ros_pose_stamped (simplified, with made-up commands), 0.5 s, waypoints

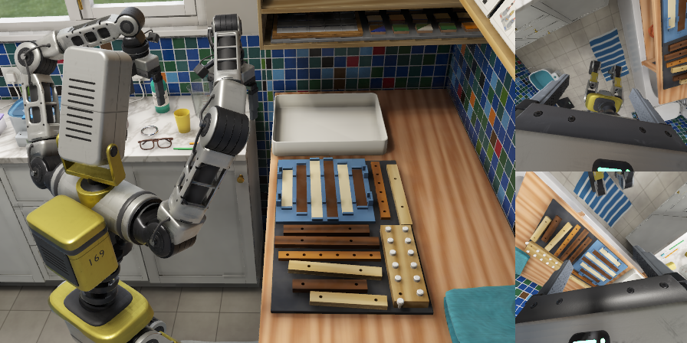R 367 -169 450, 0 0 -100, 0 100 0, 110. L 322 112 427, 0 0 -100, 0 -100 0, 110. Base. Camera -514 -952 1132, 62 51 -60, 60 -80 -6
right_pose: {position: {x: 0.3667, y: -0.1693, z: 0.4501}, orientation: {x: 0.000, y: -1.000, z: 0.000, w: 0.001}}
right_gripper: {position: 0.1100}
left_pose: {position: {x: 0.3223, y: 0.1121, z: 0.4269}, orientation: {x: 1.000, y: 0.000, z: 0.000, w: 0.000}}
left_gripper: {position: 0.1100}
base: {forward: 0.0000, left: 0.0000, turn_left: 0.000}

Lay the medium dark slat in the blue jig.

right_pose: {position: {x: 0.3664, y: -0.1686, z: 0.4504}, orientation: {x: 0.000, y: -1.000, z: 0.000, w: 0.000}}
left_pose: {position: {x: 0.3221, y: 0.1128, z: 0.4270}, orientation: {x: 1.000, y: 0.000, z: 0.000, w: 0.000}}
base: {forward: 0.0356, left: 0.0042, turn_left: 0.240}
